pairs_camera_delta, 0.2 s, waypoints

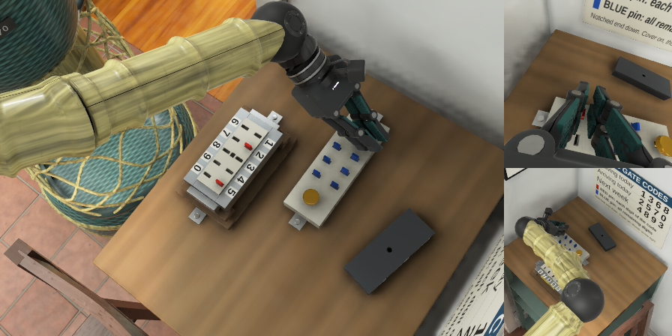R 190 -50 858, 66 64 39, -60 77 -22, 11. Camera 858, -11 -35 -93

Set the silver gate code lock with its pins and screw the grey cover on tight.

position x=+0 y=+0 z=+0 grip=-11
